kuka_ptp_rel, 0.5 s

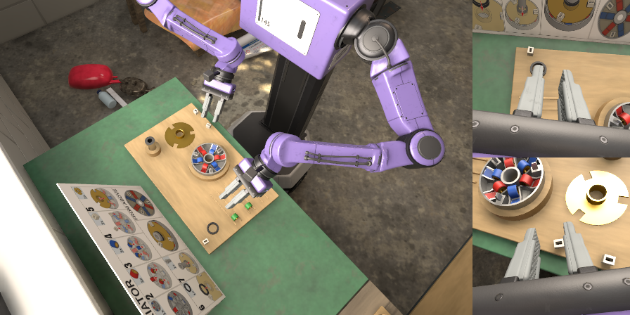R joints 60 45 82 139 -21 96 55, 387 -49 855, 68 22 -70, 31 -95 0, 32. L joints 46 62 120 120 16 62 33, 575 203 911, 74 -20 -64, -25 -97 0, 22. Torso joints 735. Base. Camera 791 377 1714, -36 -27 -89, -67 74 5

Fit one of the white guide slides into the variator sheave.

R: PTP_REL {A1 -0.71, A2 0.11, A3 -1.07, A4 -0.88, A5 -1.46, A6 -1.26, A7 0.80}
L: PTP_REL {A1 0.02, A2 -0.01, A3 -0.01, A4 0.06, A5 -0.07, A6 0.08, A7 0.02}
